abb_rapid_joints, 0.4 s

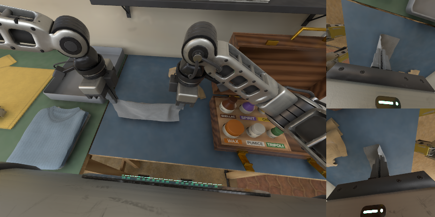R joints 54 17 -59 115 -117 114 172, 346 -29 139, 0 7 -100, -100 1 0, 2. L joints 113 54 -124 126 94 -66 -24, 350 196 138, 0 -8 -100, 100 -1 0, 2. Torso joints 428. Base. Head 5 58. Camera 109 6 486, 53 5 -85, 9 -100 0
T_ROB_R: MoveAbsJ [53.6,17.5,-59.3,115.3,-116.6,114.4,172.3], vmax, fine, tool0;
T_ROB_R: g_MoveTo 2.4;
T_ROB_L: MoveAbsJ [112.6,54.5,-123.8,126.0,93.6,-66.3,-23.7], vmax, fine, tool0;
T_ROB_L: g_MoveTo 2.3;
Set_torso [427.6];
Set_base [0.0,0.0,0.0];
Set_head [5.0,57.9];

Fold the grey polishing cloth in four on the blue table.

T_ROB_R: MoveAbsJ [47.0,17.3,-59.5,119.0,-122.4,115.3,172.6], vmax, fine, tool0;
T_ROB_R: g_MoveTo 5.4;
T_ROB_L: MoveAbsJ [107.8,56.5,-123.7,130.3,86.8,-65.3,-19.1], vmax, fine, tool0;
T_ROB_L: g_MoveTo 5.2;
